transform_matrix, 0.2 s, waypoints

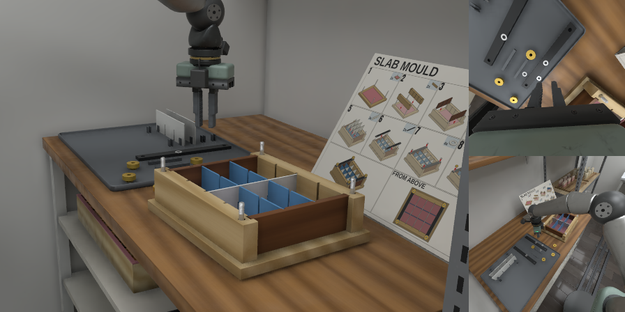R 646 -137 122, 0 0 -100, 69 -72 0, 18. Base. Camera 123 -1202 400, 47 84 -29, 88 -48 2
matrix: 0.721 0.693 0.003 0.646 0.693 -0.721 -0.001 -0.137 0.001 0.003 -1.000 0.122; gripper: 0.018
base: 0.000 0.000 0.000

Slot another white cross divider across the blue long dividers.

matrix: 0.620 0.784 0.004 0.654 0.784 -0.620 -0.001 -0.085 0.001 0.003 -1.000 0.122
